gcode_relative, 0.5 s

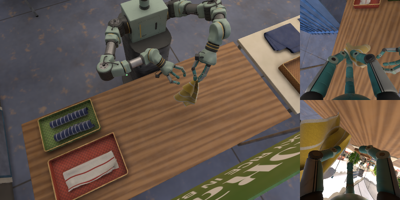R 529 17 227, 63 55 -55, -66 75 0, 53, tips 0 -35 147, 30 17 147, -30 17 146. L 654 13 431, 41 -49 -77, -77 -64 0, 0, tips 0 9 148, 4 -6 149, -6 -5 148. Base. Camera 937 -391 1203, -34 16 -93, 42 91 1

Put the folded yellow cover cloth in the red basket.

T1 G91 G1 X18.8 Y16.2 Z-14.2 A0.0 B0.0 C0.0 S52.9
T2 G91 G1 X0.0 Y0.0 Z0.0 A0.0 B0.0 C0.0 S23.1
